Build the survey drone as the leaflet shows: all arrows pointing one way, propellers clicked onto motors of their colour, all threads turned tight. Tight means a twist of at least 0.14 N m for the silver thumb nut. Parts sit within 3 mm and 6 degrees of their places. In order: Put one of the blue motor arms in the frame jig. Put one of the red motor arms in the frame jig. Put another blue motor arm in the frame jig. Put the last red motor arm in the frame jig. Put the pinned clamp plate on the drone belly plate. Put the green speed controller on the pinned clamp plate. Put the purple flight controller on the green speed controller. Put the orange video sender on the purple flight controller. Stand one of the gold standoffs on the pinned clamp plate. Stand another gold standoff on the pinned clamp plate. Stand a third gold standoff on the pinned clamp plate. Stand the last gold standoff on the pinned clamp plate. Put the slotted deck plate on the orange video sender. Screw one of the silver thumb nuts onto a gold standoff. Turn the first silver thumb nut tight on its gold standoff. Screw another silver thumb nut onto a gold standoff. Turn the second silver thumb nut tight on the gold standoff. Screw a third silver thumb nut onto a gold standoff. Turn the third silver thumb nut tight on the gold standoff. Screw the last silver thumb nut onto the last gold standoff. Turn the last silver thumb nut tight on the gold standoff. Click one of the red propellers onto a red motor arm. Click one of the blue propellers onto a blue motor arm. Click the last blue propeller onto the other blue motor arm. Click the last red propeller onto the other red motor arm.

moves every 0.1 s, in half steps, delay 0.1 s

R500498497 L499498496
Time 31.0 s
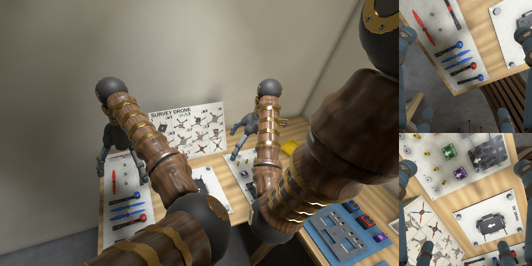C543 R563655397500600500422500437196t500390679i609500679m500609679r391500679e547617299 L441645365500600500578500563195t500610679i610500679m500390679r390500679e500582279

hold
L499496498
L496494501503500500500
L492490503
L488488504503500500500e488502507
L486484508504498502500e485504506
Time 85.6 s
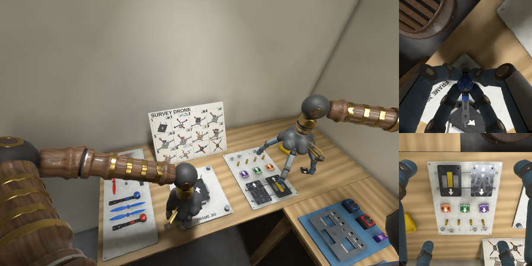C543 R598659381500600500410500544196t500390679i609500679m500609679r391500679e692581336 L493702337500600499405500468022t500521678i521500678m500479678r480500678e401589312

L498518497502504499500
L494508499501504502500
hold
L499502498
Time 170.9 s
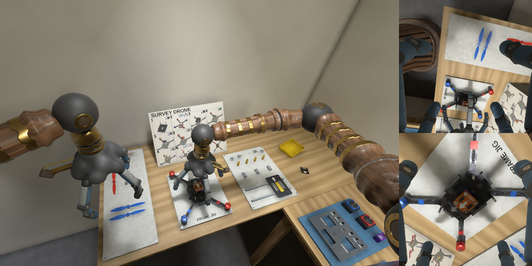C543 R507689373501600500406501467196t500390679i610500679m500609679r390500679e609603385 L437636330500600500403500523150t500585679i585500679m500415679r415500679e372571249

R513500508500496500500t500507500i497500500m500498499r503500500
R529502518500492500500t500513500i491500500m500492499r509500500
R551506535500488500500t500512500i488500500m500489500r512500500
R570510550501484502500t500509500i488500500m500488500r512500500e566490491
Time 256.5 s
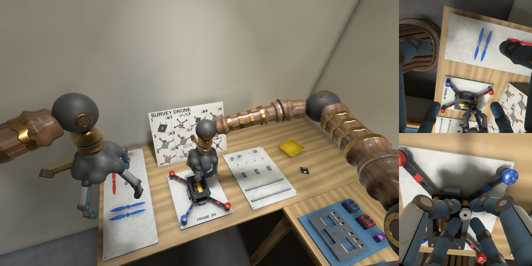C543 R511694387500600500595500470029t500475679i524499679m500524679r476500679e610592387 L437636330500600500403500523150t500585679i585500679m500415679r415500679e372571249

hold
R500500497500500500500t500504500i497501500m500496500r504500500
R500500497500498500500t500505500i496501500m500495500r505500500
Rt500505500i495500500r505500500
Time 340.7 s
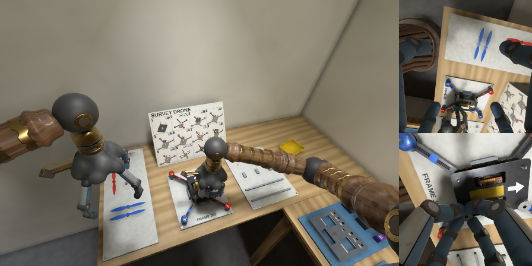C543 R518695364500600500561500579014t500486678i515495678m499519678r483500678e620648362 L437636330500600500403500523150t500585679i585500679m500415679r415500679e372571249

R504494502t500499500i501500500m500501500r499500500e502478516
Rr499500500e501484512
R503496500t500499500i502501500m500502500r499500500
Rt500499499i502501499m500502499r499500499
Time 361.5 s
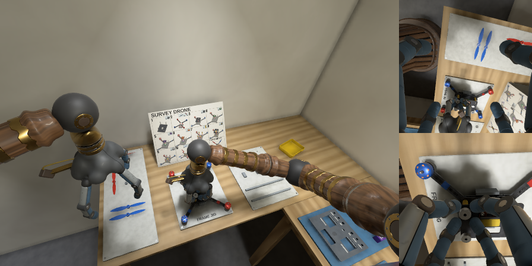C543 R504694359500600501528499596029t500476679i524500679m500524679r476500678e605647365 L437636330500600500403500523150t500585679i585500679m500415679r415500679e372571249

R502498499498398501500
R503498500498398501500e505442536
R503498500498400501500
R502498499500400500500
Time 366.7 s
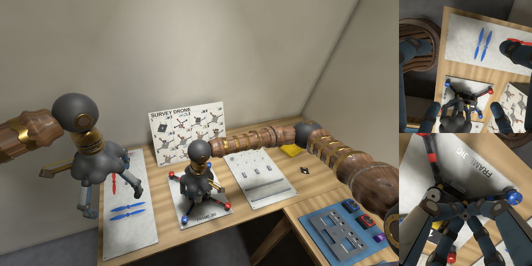C543 R504695359500600499400500501015t500483678i517500678m500517678r483501678e606623379 L437636330500600500403500523150t500585679i585500679m500415679r415500679e372571249

R503498498501600502500e505550476
R504498499501602502500
R504500499500602500500
R503500498500602500500e496550471
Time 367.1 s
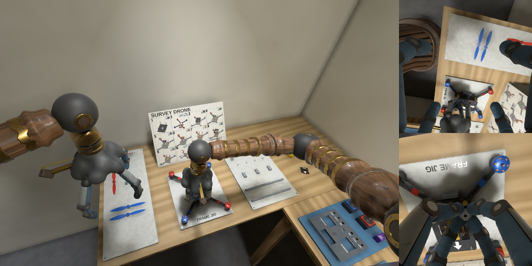C543 R504695359500600500430500571015t500483678i517500678m500517678r483501678e607635373 L437636330500600500403500523150t500585679i585500679m500415679r415500679e372571249

R503498498502600499500
R503500498502600499500
R503500498500602500500e491554462
R503498498500604500500
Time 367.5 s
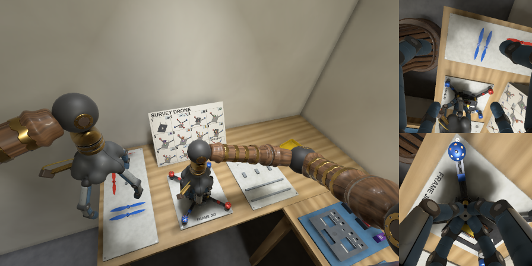C543 R504695359500600500500500600015t500483678i517500678m500517678r483501678e606647365 L437636330500600500403500523150t500585679i585500679m500415679r415500679e372571249

R503500498502606499500e485556456
R503500498502606499500i489501494m498490495r511496494
R503498498502600499500t500506497i491501495m498492496r509497496e482550456
R503498498503564500500t500503499i497500499m500497499r503499499e490522480
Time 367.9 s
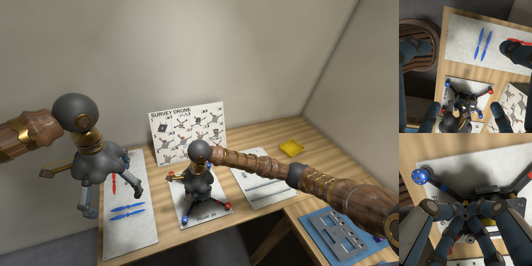C543 R504695359500600499572500569015t500483679i517500678m500517678r483500678e602659355 L437636330500600500403500523150t500585679i585500679m500415679r415500679e372571249

R503496498503522500500t500500499i501500500m501501500r500501500e499494506
Rt500499500i501500500m500501500r499501500
R502496499500500500500t500499499i502500499m500502499r498500499
Rt500498499i502500499m500503499r498500499
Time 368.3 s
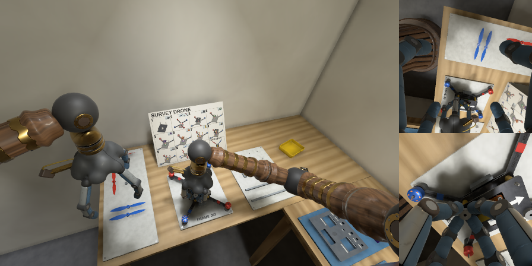C543 R504695359500600500584500554018t500481679i519500679m500518678r481501679e602659355 L437636330500600500403500523150t500585679i585500679m500415679r415500679e372571249

Rt500495500i505500500m500505500r495500500
Rt500495500m500505501
R502498499500470500500i504500501
R502498499500426500500m500502501e512458539
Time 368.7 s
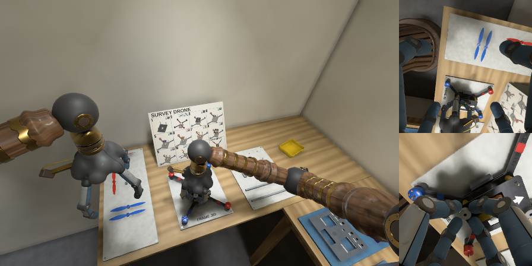C543 R504694359500600500583500556027t500476679i523500679m500523678r477501678e603657356 L437636330500600500403500523150t500585679i585500679m500415679r415500679e372571249

R504498499500400500500
R504498499498394501500i501500500r499499500e514440549
R503498498498394501500m500501500
R502498499500396500500e507440542
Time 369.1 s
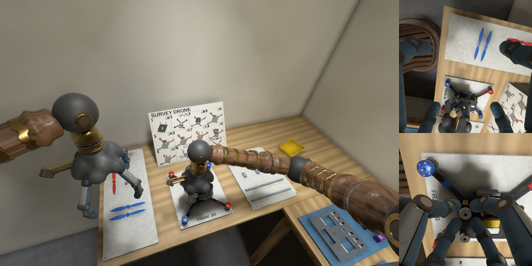C543 R504694359500600500522500598029t500475679i524500679m500524679r476500678e606645366 L437636330500600500403500523150t500585679i585500679m500415679r415500679e372571249

R502498499500398500500
R503496500497400500500e504444535
R503498498497400500500
R503498498498398501500e499446528
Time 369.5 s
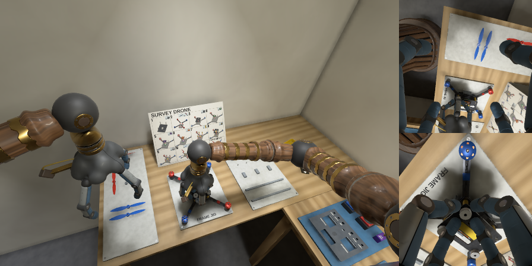C543 R504694359500600500447500585030t500475679i525500679m500525679r475500678e606632374 L437636330500600500403500523150t500585679i585500679m500415679r415500679e372571249

R502498499498398501500
R503498500500400500500e496446525
R504498499500402500500
R503498500500404500500
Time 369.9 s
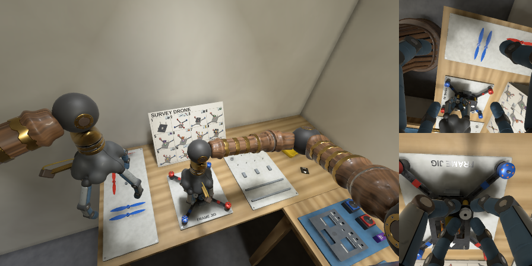C543 R504694359500600500403500523030t500475679i525500679m500525679r475500678e606621380 L437636330500600500403500523150t500585679i585500679m500415679r415500679e372571249

R503498498498404501500e495456516
R502498499498402501500
R502498499500402500500
R502498499500404500500e488458514
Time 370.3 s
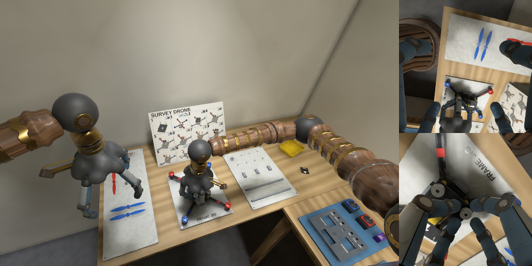C543 R504694359500600500413500450030t500475679i525500679m500525679r475500678e604611383 L437636330500600500403500523150t500585679i585500679m500415679r415500679e372571249

R503498498500404500500
R504498499500402500500
R503498498500402500500e489464508
R502498499500404500500
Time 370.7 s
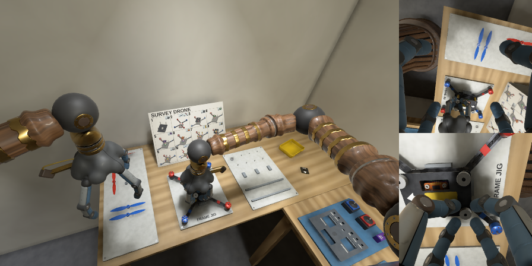C543 R504694359501600500471500404030t500475679i525500679m500525679r475500678e602602386 L437636330500600500403500523150t500585679i585500679m500415679r415500679e372571249

R502500499500404500500e489462508
R503498500498402501500
R504498499498402501500
R502498499500404500500e488472504
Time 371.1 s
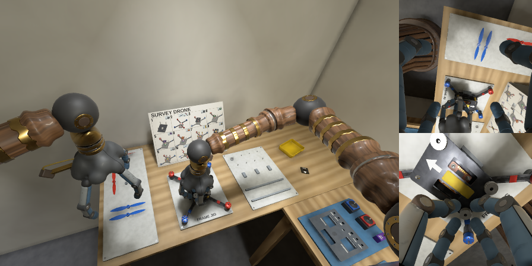C543 R504694359500600500544500410030t500475679i525500679m500525679r475500678e600595387 L437636330500600500403500523150t500585679i585500679m500415679r415500679e372571249

R502498499500404500500
R503500498500404500500e488468504
R503500498498406501500
R503500500498422501500
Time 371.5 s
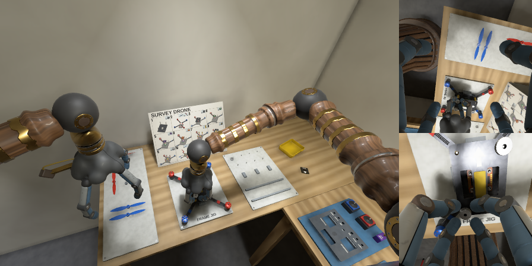C543 R504694359501600500593500463030t500475679i525500679m500525679r475500678e597588388 L437636330500600500403500523150t500585679i585500679m500415679r415500679e372571249

R503500500501458502500
hold
R503498498500500500500
hold
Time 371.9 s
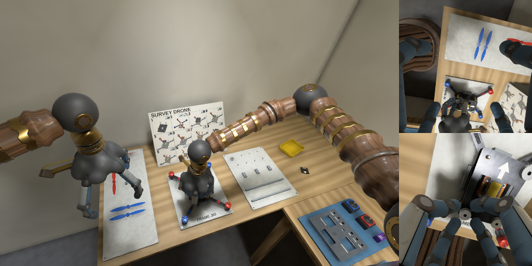C543 R504695359500600500599500490030t500475679i525500679m500525679r475500678e597587388 L437636330500600500403500523150t500585679i585500679m500415679r415500679e372571249

hold
R502498499500498500500t500504500i495500500m500496500r504500500
R503500498500494500500
R503500498t500504500i495500500m500495500r504500500
R502498499500500500500t500505500i494500500m500495500r505500500
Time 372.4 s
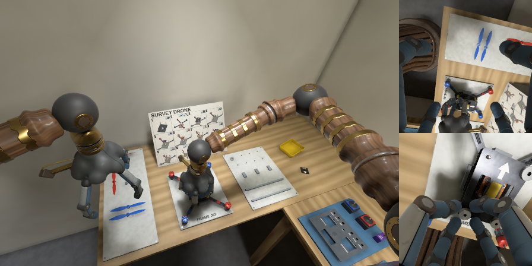C543 R504695359500600500600500492024t500479679i521500679m500522679r478500679e597587388 L437636330500600500403500523150t500585679i585500679m500415679r415500679e372571249

R502498499500502500500i495500500m500495500
R503498498500504500500t500505500i494500500m500495500r505500500
Rt500499500i499500499m500497500r500501500
R503500498501508502500t500503498i494500496m500495497r505500497
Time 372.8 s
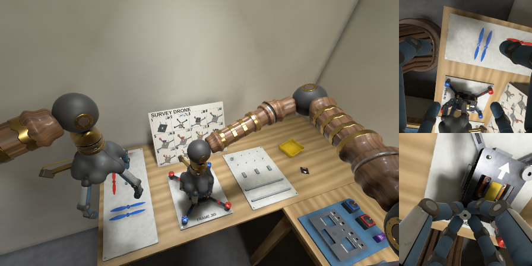C543 R504694359501600500600499490017t500482680i518500680m500518680r481500679e597587388 L437636330500600500403500523150t500585679i585500679m500415679r415500679e372571249

R503500498501542502500t500507496i489500494m500491495r509500495e504512499
R502500499500576500500t500510495i486500493m499489493r512500494
R502500499500592500500i487501493e509526498
R502500499500596500500t500508496
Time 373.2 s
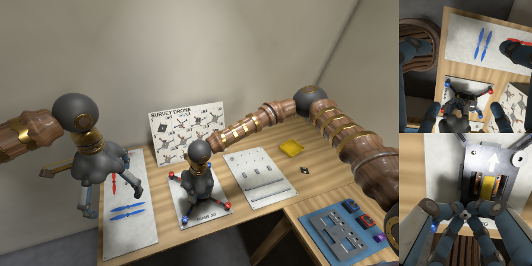C543 R504695359500600500588500453015t500483679i517499679m501517679r483501678e598591388 L437636330500600500403500523150t500585679i585500679m500415679r415500679e372571249

R503500498500596500500r510498494
R503500498500598500500e512530496
R503500498500598500500
R502500499500596500500
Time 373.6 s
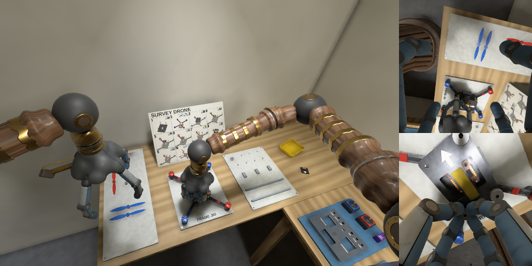C543 R504695359500600500532500405015t500483679i516499679m500517678r482500678e601598387 L437636330500600500403500523150t500585679i585500679m500415679r415500679e372571249

R502498499500596500500
R502500499500598500500e507534492
R502500499500598500500
R502498499502598499500
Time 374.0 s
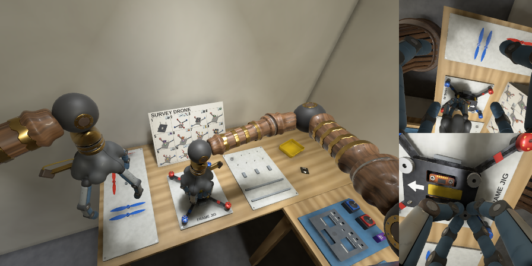C543 R504695359500600499459500409015t500483679i516499679m500517678r482500678e603606385 L437636330500600500403500523150t500585679i585500679m500415679r415500679e372571249

R502500499502598499500
R503500500500596500500e509540488
R504498499500596500500
R504500499500598500500
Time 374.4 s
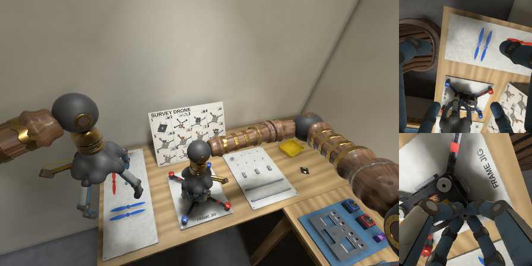C543 R504695359500600500408500461015t500483679i516500679m500517678r482500678e605616382 L437636330500600500403500523150t500585679i585500679m500415679r415500679e372571249

R503500498501598502500e504544482
R503500498500596500500
R503500498500598500500
R503500498502600499500e500548477
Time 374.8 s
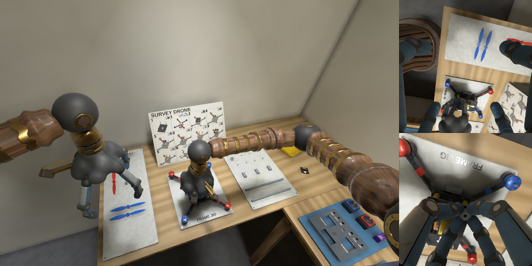C543 R504695359500600499406500534015t500483678i516500679m500517678r482500678e607626377 L437636330500600500403500523150t500585679i585500679m500415679r415500679e372571249

R503500498502602499500
R503500498500602500500e500550473
R504500499500602500500i488501494m499489494r510497495
R504500499500600500500
